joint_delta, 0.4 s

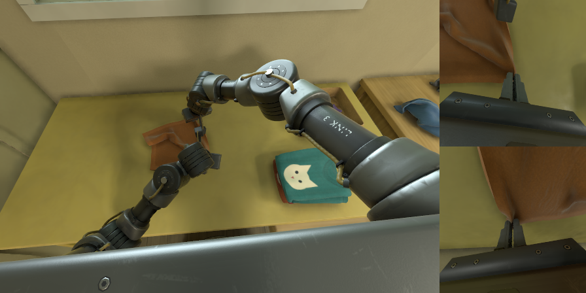R joints 79 -11 -120 46 -40 -7 -49, 686 49 830, 43 18 -88, -38 92 0, 6. L joints 16 4 -46 114 -15 -97 47, 457 5 861, 48 -13 -87, -26 -97 0, 4. Torso joints 786. Base. Head -6 57. Camera 121 -7 1468, 54 -5 -84, -10 -100 0

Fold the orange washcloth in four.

R503504507509496495500501 L497497507503496497495496 T546 B500500500 E501500
